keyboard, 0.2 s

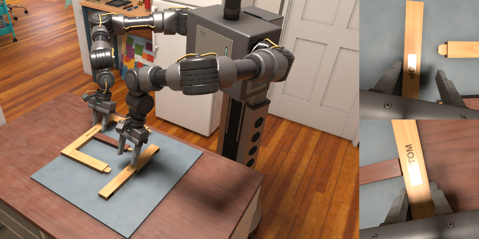R -322 805 1057, -17 93 -31, -87 0 49, 38. L -167 750 816, -23 94 -26, -75 0 66, 62. Base. Camera 1690, 1 58 81, 100 -2 0

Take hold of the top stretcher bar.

R> x10 L> a4 f15 s24 q7
